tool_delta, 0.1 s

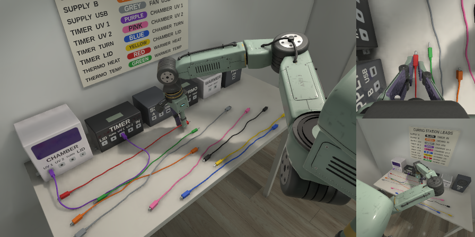R -2 607 722, 17 98 12, 54 1 -84, 11. Base. Camera 647, -2 63 77, 100 3 0

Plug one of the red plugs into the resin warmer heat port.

R552497478500500494489 B500500500
